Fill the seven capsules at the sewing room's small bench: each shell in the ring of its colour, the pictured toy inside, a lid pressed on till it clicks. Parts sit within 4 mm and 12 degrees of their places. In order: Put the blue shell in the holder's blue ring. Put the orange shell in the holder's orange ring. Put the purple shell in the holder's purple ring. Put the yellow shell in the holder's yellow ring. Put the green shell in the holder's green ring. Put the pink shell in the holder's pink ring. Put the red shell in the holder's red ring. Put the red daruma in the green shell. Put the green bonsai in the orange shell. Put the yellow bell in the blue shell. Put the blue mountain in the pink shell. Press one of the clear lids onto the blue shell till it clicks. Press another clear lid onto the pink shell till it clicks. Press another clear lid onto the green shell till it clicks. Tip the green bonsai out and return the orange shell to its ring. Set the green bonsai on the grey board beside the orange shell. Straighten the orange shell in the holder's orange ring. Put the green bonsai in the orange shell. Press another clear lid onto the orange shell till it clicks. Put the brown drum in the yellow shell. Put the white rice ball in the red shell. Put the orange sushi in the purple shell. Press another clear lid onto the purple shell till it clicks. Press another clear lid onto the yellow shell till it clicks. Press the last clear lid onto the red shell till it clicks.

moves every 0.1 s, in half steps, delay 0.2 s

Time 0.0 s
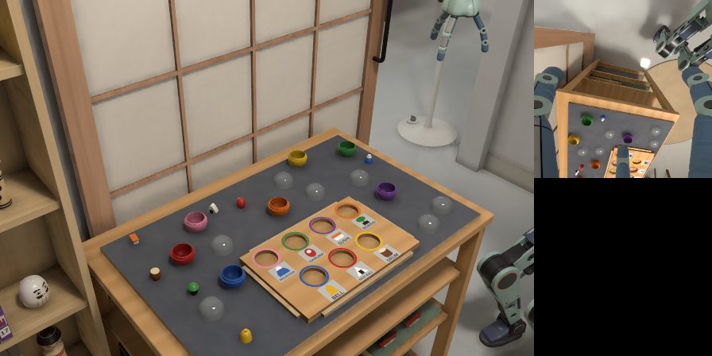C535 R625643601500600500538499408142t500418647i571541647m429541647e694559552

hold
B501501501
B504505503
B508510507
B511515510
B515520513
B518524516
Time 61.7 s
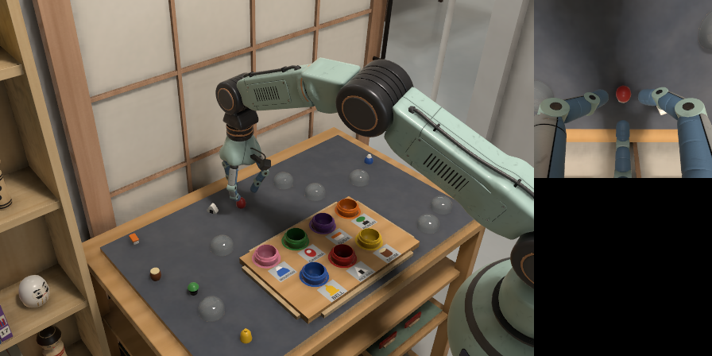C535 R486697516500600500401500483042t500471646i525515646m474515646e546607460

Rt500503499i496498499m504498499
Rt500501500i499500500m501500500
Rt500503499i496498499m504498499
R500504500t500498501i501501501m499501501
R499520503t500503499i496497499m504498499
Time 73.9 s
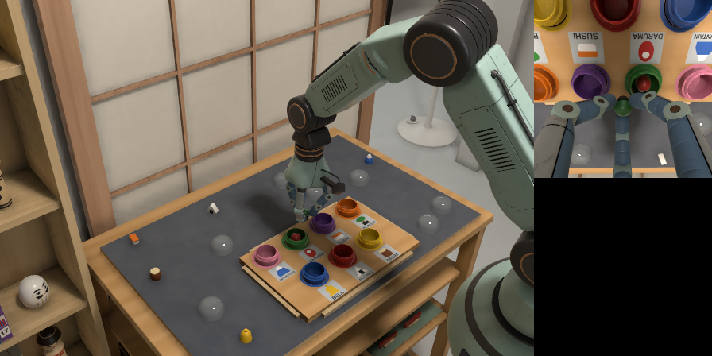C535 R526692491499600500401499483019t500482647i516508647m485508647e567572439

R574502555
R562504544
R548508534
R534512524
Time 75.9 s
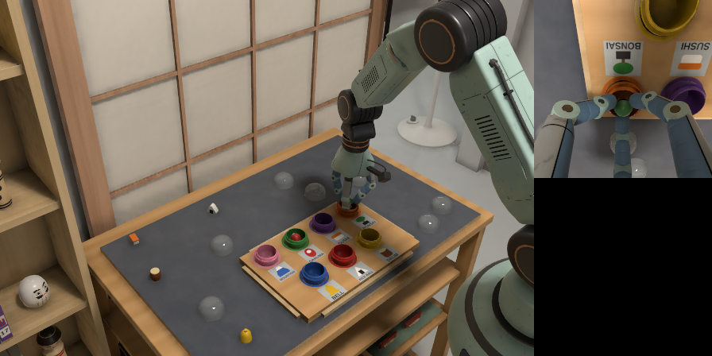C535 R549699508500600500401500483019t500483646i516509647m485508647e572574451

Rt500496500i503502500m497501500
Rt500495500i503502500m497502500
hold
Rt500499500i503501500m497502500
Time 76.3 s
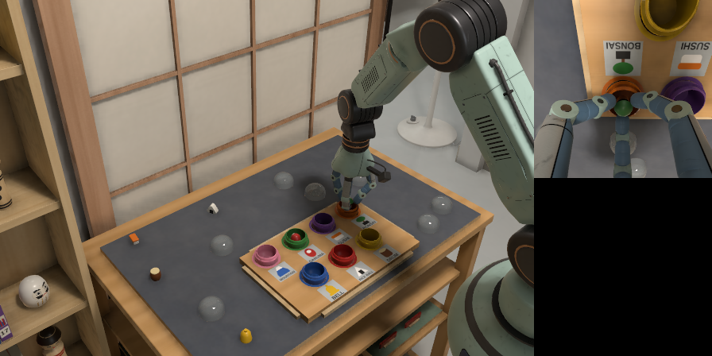C535 R549699508500600500401500483023t500479646i517510646m483509647e572574451

hold
Ri504502501m497502501
R500496500m497502501
R500488500m496502501
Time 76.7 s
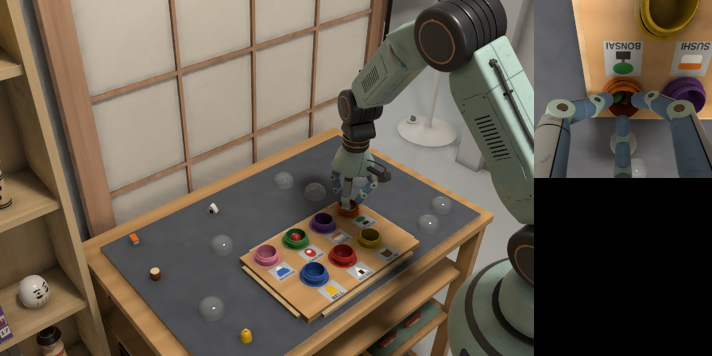C535 R549699508500600500401500483026t500478646i518510646m482510646e572574451

R500480500i503501501
R500472500i499500500m499500500
R500470500m501499500
R500474500
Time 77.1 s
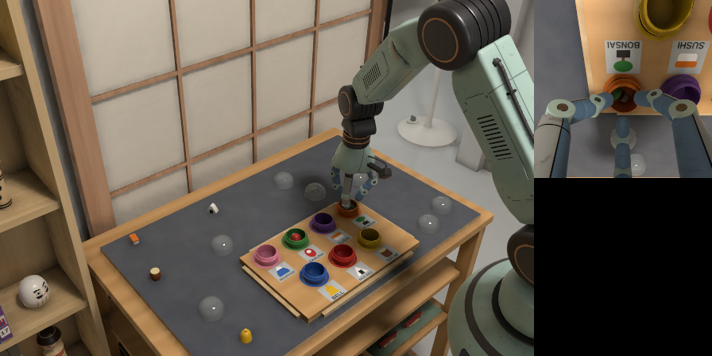C535 R549696508500600500401500483031t500478646i521512647m479512647e573573450

R500484500t500499501
Rm501500500
hold
hold
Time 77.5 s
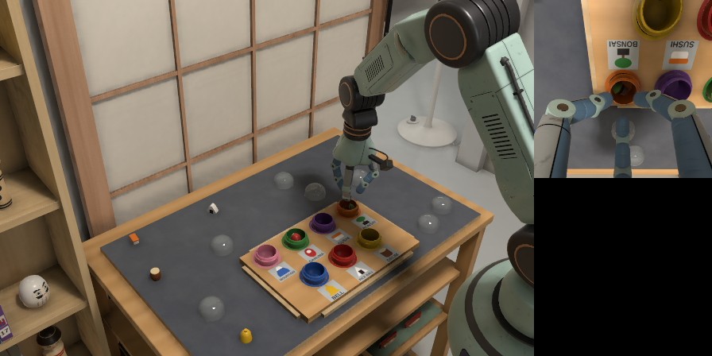C535 R549692508500600500401500483029t500478647i520511647m480511647e574571447

R487500481t500506500i495497500m505497500
R474500462
R464500445t500506500i495497500m505497500
R455502433t500504498i496497498m505498498
R449500420t500507497i491495496m509495496
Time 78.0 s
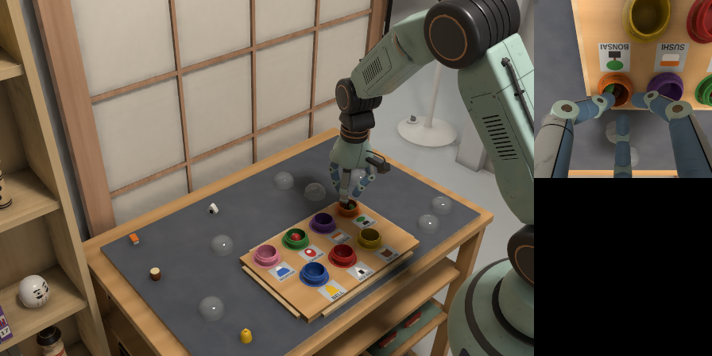C535 R545692502500600500401500483020t500482647i516509647m484509647e573570443

R444500414t500501500i499500500m501500500
R442500412t500498501
R441502410
R442500412i502501501
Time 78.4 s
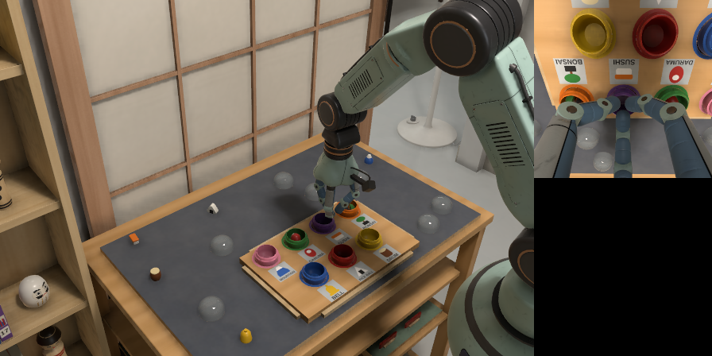C535 R534692484500600501401500483009t500487646i511506645m489506645e570568432

R444500412
R444500412m499500500
R442500412
R442500412
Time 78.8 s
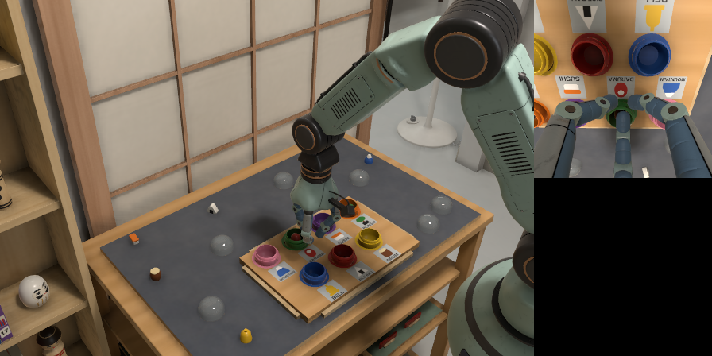C535 R523692468500600501401500483014t500484646i513508647m487508646e568568424

R442500412
R442500412
R442500412
R442502412
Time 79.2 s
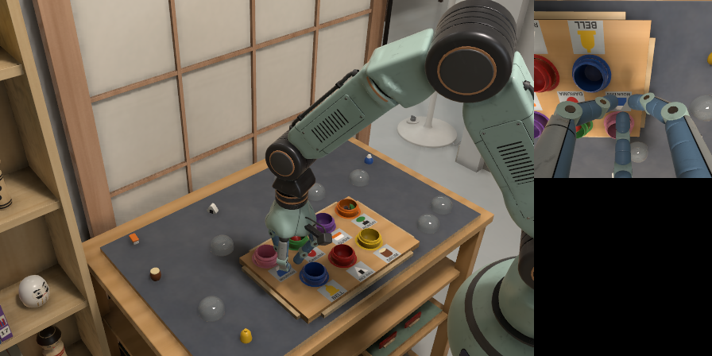C535 R509692446500600501401501483015t500484646i513508647m487508646e564569414

R445504415
R450508424
R458514434
R469520454
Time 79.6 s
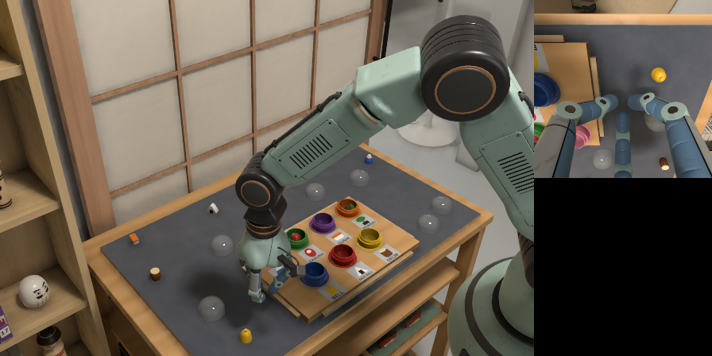C535 R496692427500600501401500483015t500484646i513508647m487508646e558573408

R479524469
R491516486498500501500
hold
R500500500
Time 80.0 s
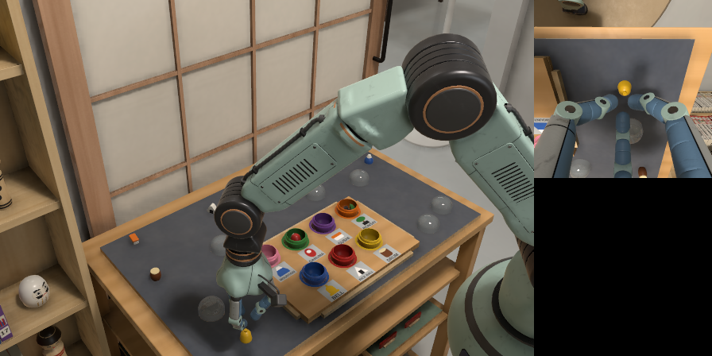C535 R490697418500600501401501483015t500484646i513508647m487508646e554577406

hold
R500504500
R503516503
R506530504
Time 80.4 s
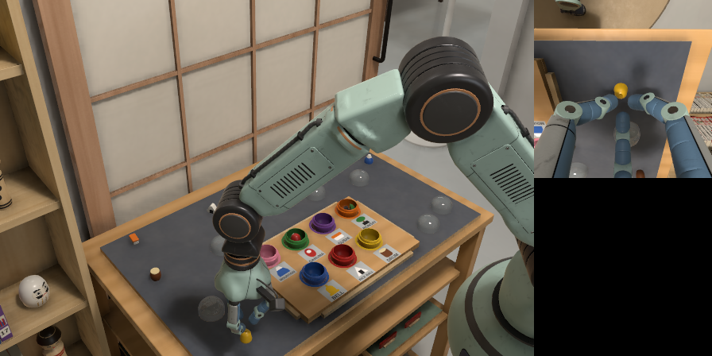C535 R490697417500600500401500483015t500484646i513508647m487508646e554577406

R503532503
R501526502
R501514502
hold
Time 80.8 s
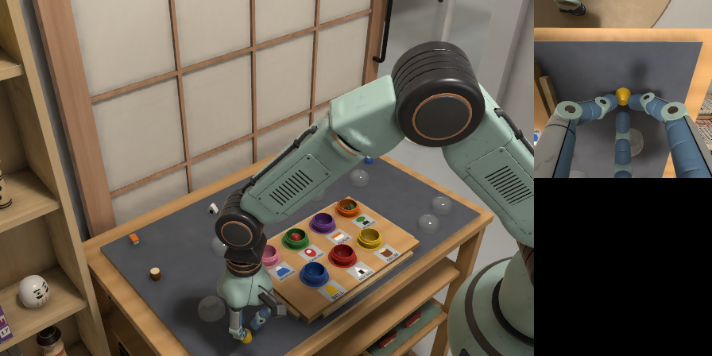C535 R491703418500600500401500483015t500484646i513508647m487508646e551579406

hold
hold
Rt500505500i496497500m504498500
hold
Rt500505500i495497500m504498500
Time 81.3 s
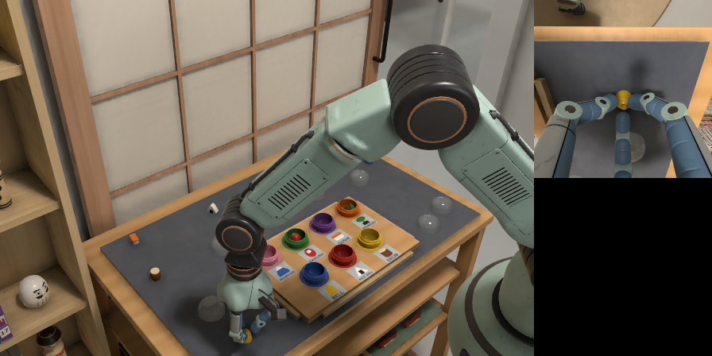C535 R491704418500600500401500483015t500485646i513508647m487508646e551579406

Rt500505500i495497500m504498500
Rt500505500i497498500m505497500
Rt500501499i496498498m503498498
R500494500t500501498i496498497
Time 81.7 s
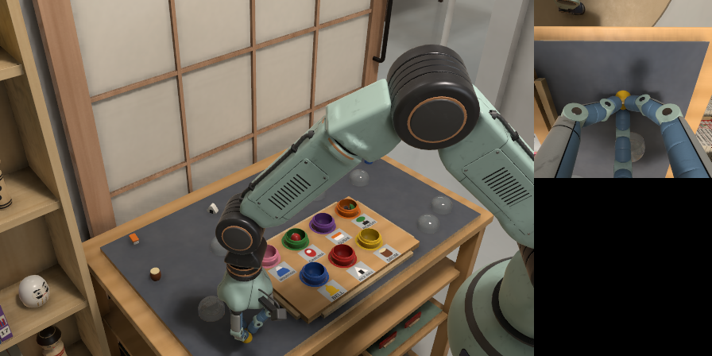C535 R491704418500600500401500483005t500490647i509505647m490506647e551579406

R500482500498500501500
R506466506i498499499
R519456517
R533456533
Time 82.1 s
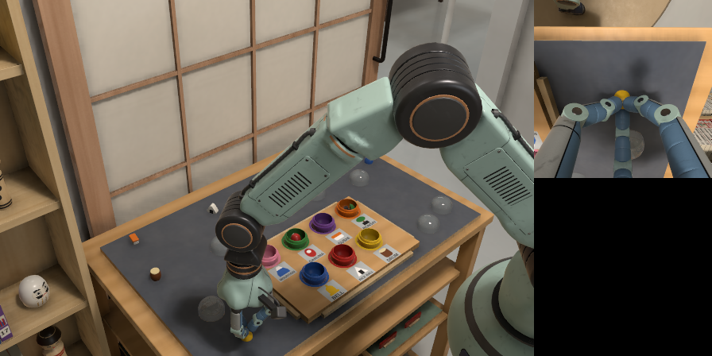C535 R491702418500600500401500483003t500490646i508504647m491505646e552578406

R551468554
R564482567
R570492573
R573498574
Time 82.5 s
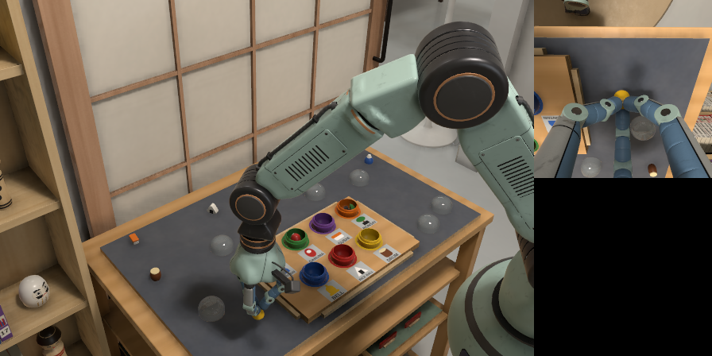C535 R500693428499600499401499483003t500490646i508504647m491505646e562570410

R573502574
R568504572
R559506564
R549512549
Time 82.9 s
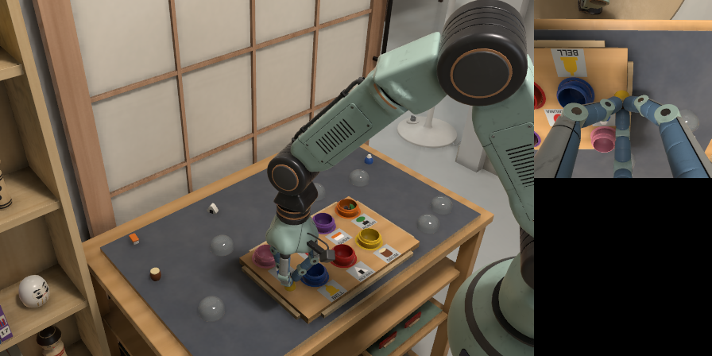C535 R514692442499600499401499483003t500490646i508504647m491505646e567567413

R533518535
R521516522
R508508510
R503502501502500499500
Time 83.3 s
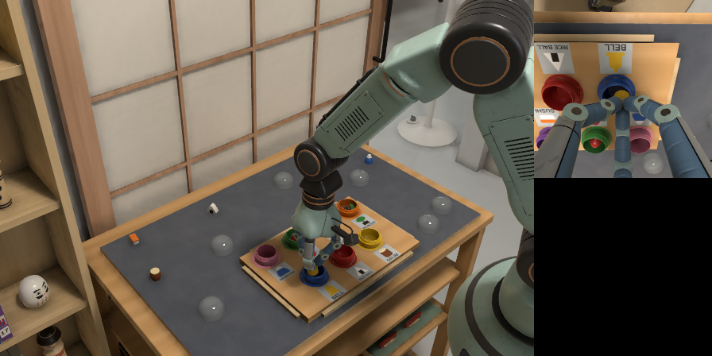C535 R524695453499600499401499483003t500490646i508504647m491505646e569566418

hold
R499500498
R497506499i498498498
R497518499
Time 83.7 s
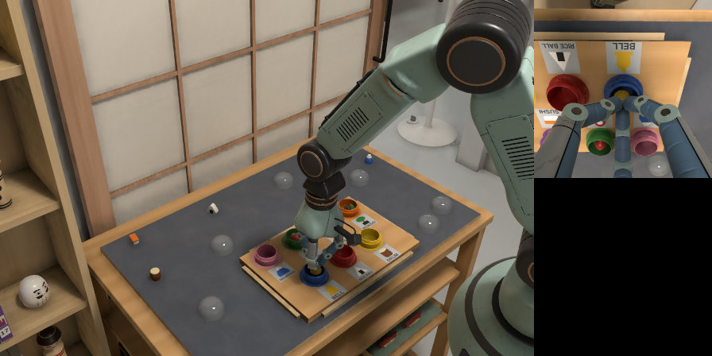C535 R526696454500600500401500483003t500490646i508504647m491505646e569566419

R497524499
R498522501
R500514500
hold
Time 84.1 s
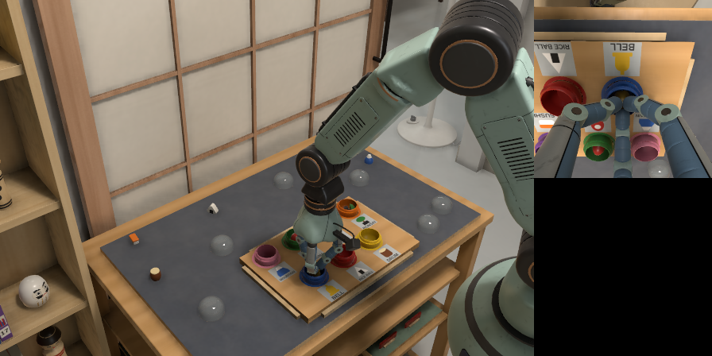C535 R525700454500600500401500483003t500490646i508504646m491505646e566568420

hold
hold
Rt500501500i499499500m501500500
Rt500501500i499500500m501500500
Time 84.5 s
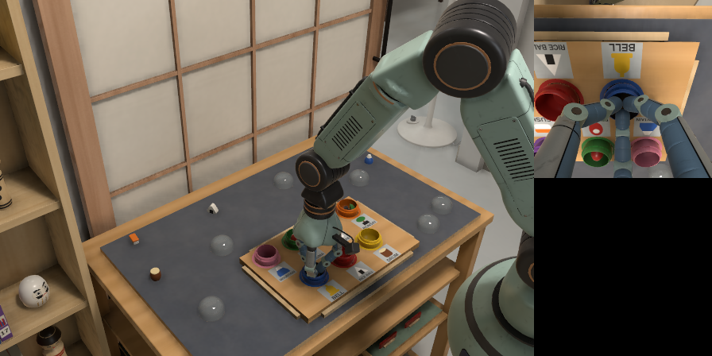C535 R525701454500600500401500483003t500490646i508504646m491505646e565569420

Rt500498500i502501500m498501500
Rt500496500i503502500m497502500
Ri503502500
hold
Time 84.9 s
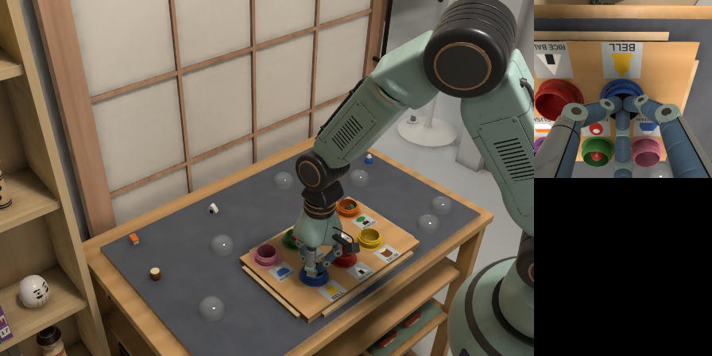C535 R525701454500600500401500483005t500489646i509504646m490505646e565569420

Rt500497500i503502500m497501500
Ri503502501m497502501
R500500500i504502501m496502501
R500498500t500498501
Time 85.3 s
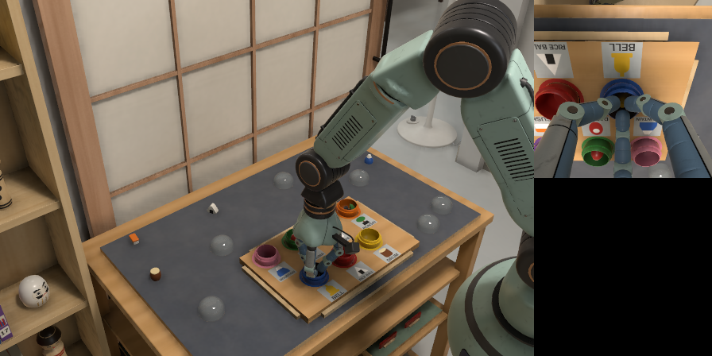C535 R525701454500600500401500483008t500487646i510505645m489505645e565569420

R500492500t500498501
R500484500m497502501
R500474500i502501501m499501501
R500470500i500500501m501500500
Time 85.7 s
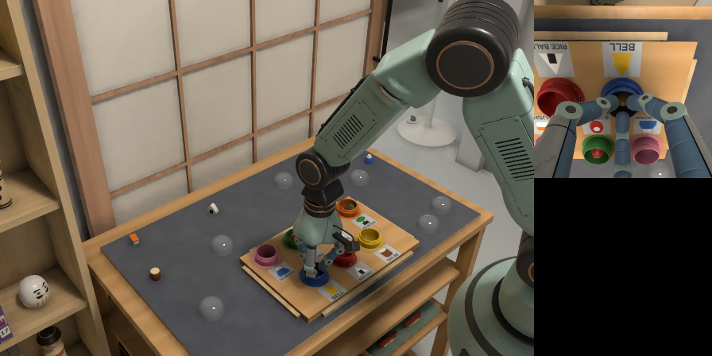C535 R525699454500600500401500483014t500485646i513507646m486507646e567568420

R500472500
R500476500i499500500
R500482500
R500492500
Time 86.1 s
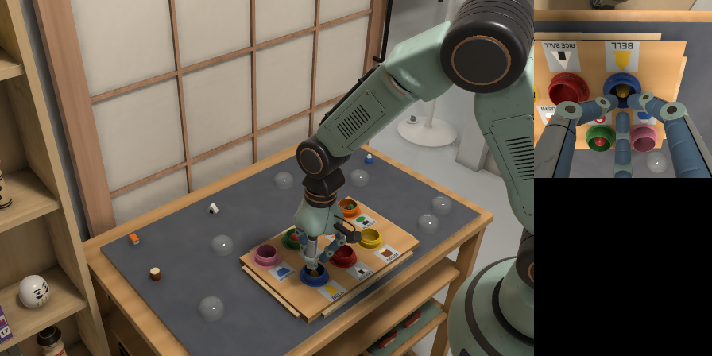C535 R525693454500600500401500483014t500485646i513507647m487508646e570566418

hold
hold
Rt500497502i503502501m497502502
Rt500481506i517510505m484510506
Rt500460506i538522506m463522506
